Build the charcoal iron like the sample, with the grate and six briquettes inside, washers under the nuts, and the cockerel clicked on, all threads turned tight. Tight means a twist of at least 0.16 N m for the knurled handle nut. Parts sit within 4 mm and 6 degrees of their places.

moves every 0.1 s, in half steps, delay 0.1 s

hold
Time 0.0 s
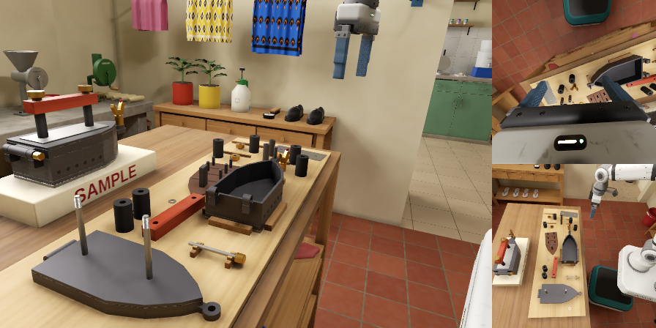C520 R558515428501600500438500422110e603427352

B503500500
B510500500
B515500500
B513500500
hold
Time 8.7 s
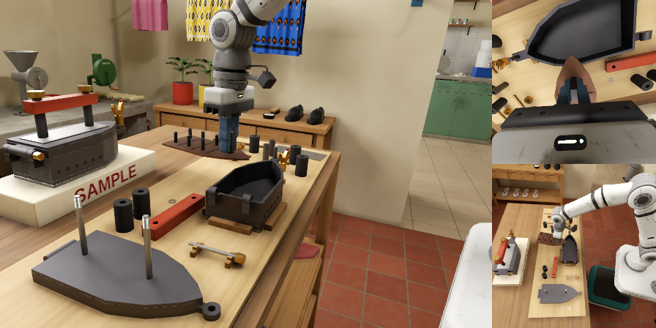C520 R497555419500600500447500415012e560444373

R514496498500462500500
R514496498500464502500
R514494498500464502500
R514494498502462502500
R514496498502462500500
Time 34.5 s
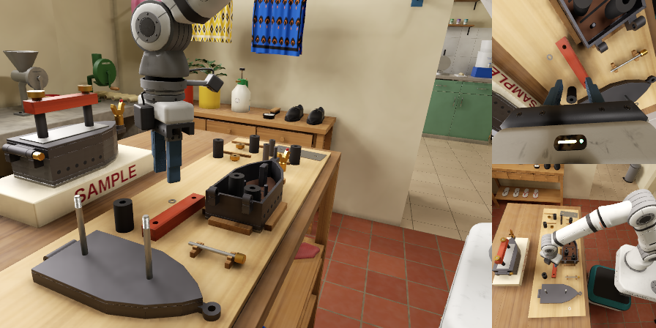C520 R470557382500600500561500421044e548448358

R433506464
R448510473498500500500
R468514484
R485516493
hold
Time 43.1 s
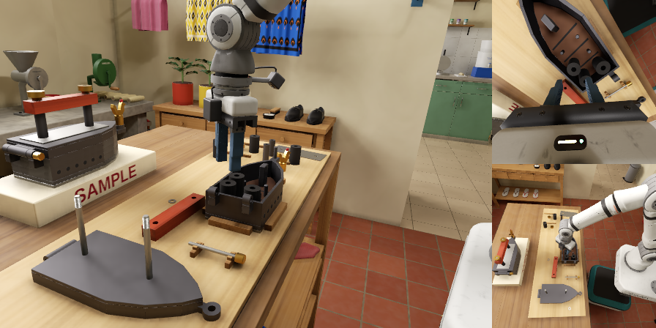C520 R498555398500600501550501413044e563439362

R487500601500506500500
R486502607500506500500
R486504607500506500500
R486504607
R486504607502506500500
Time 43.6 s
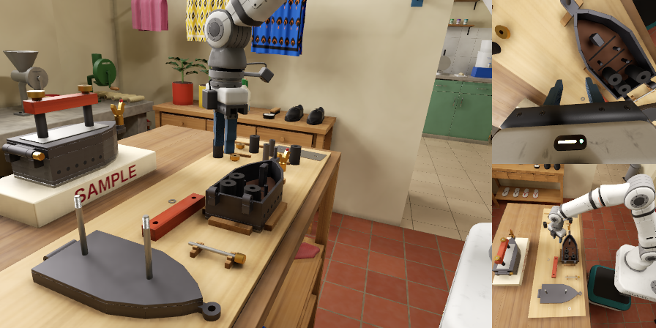C520 R494555423500600500546500411044e558447376

R486504607502506500500
R486504607500506500500
R486504607500506500500
R486506605
R487504597502504500500
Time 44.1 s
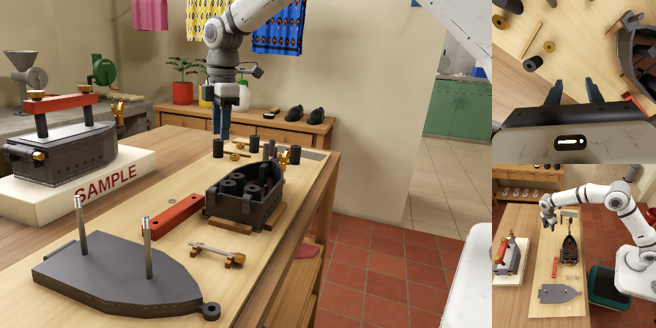C520 R490557451500600499541499409044e553462392

R489504587502506500500
R490508571
R493512554500502500500
R495514532500502500500
R498514514
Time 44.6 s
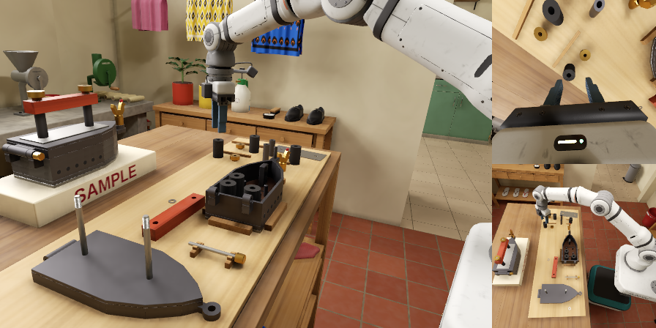C520 R488559472501600499538499407044e549481405

R499508504
hold
hold
hold
hold
hold
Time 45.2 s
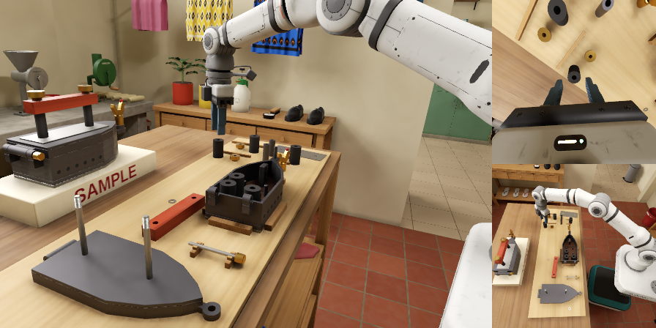C520 R487561474500600500537500407044e548484406

hold
R502510500
R502522500
R502530500
R502530500
R502524498
R500516500
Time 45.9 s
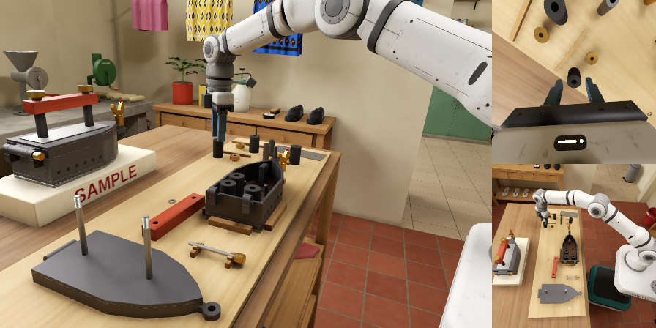C520 R488566474501600500537499407044e548485407

hold
hold
R500500500500500500482
hold
hold
hold
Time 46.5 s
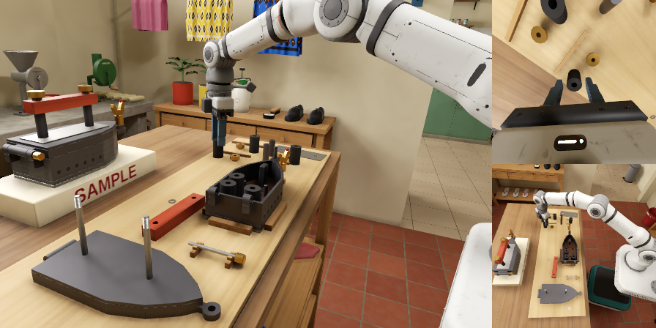C520 R488569474501600500537500407043e547486407

hold
hold
hold
R500498498500500500497
hold
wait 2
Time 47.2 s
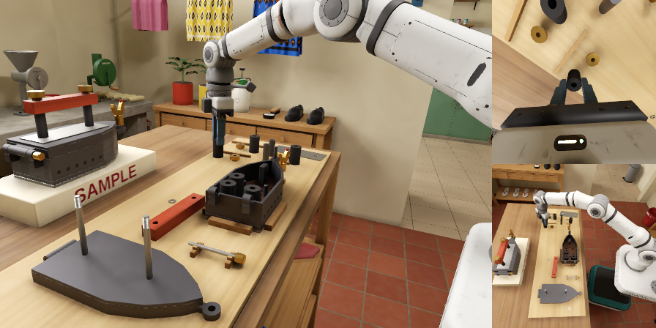C520 R488568474501600500537499407028e547486407

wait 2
R502486498500500500496
R503474494
R509466483
R513466472
R514474468
R514482468
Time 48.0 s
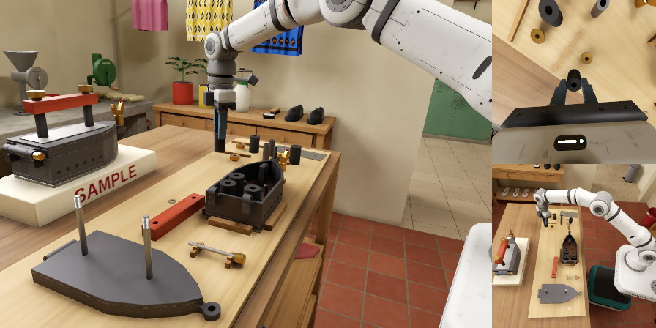C520 R489563471500600500537500407028e549479404

R518486454
R525482435500498500500
R535476415
R541472404
R544472400
